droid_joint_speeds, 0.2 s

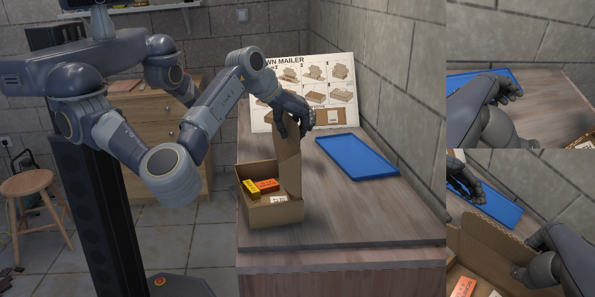R joints 24 81 -63 95 66 -82 39, 507 6 1033, -8 16 -98, 88 48 1, 2, tips 15 37 125, 21 53 126, 4 54 126, -12 54 122, -28 56 109. L joints 71 49 -68 114 63 -63 56, 506 170 992, 17 -75 -64, -97 -23 0, 73, tips 15 -3 124, 21 -91 125, 4 -91 125, -13 -91 121, -27 -90 109. Torso joints 529. Base. Camera 616 -858 1390, -29 87 -41, 96 28 -9

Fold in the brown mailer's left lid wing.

[-0.02, 0.01, 0.00, -0.05, 0.03, -0.02, -0.02, 1.00, 0.002, 0.022, -0.007, -0.002, -0.008, -0.005, 0.000, 0.000, 0.000, 0.000, -0.014, 0.000, -0.001, -0.018, 0.000, 0.00, 0.00, 0.00, 0.00, 0.00, 0.00, 0.00, 0.25, 0.000, 0.000, 0.000, 0.000, 0.000, 0.000, 0.000, 0.000, 0.000, 0.000, 0.000, 0.000, 0.000, 0.000, 0.000, 0.000, 0.000, 0.000, 0.00]
